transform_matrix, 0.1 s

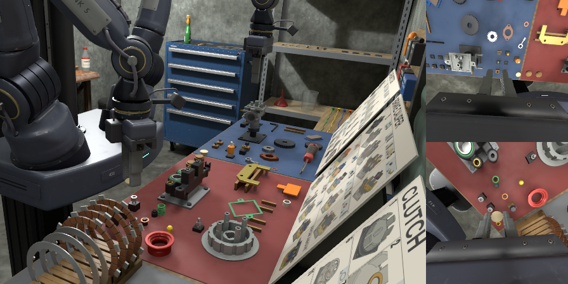R 309 -186 97, 0 -1 -100, 84 -54 1, 23. L 378 330 224, 1 0 -100, 0 -100 0, 17. Base. Camera 687 -714 411, -36 87 -34, 91 40 8
right matrix: 0.538 0.843 -0.001 0.309 0.843 -0.538 -0.011 -0.186 -0.010 0.005 -1.000 0.097; gripper: 0.023
left matrix: 1.000 0.003 0.008 0.378 0.003 -1.000 -0.002 0.330 0.008 0.002 -1.000 0.224; gripper: 0.017
base: 0.000 0.000 0.000

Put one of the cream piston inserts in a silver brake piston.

right matrix: 0.835 0.551 -0.003 0.322 0.551 -0.835 -0.002 -0.132 -0.004 0.000 -1.000 0.103; gripper: 0.014
left matrix: 1.000 0.003 0.007 0.379 0.003 -1.000 -0.003 0.331 0.007 0.003 -1.000 0.224
